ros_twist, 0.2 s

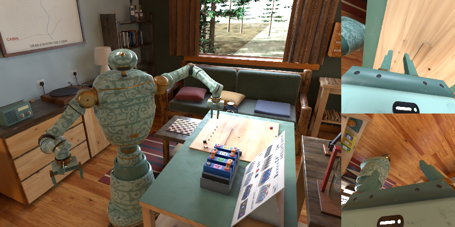R 374 -430 47, -9 0 -100, 0 -100 0, 110. L 272 568 105, 0 0 -100, 73 68 0, 30. Base. Camera 1403 -418 802, -80 44 -41, 49 87 -2

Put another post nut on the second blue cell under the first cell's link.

right_twist: {linear: {x: 0.000, y: 0.000, z: 0.000}, angular: {x: 0.00, y: 0.00, z: 0.00}}
right_gripper: {position: 0.110}
left_twist: {linear: {x: -0.205, y: 0.169, z: -0.049}, angular: {x: 0.00, y: -0.02, z: 1.43}}
left_gripper: {position: 0.030}
cmd_vel: {linear: {x: 0.000, y: 0.000}, angular: {z: 0.00}}
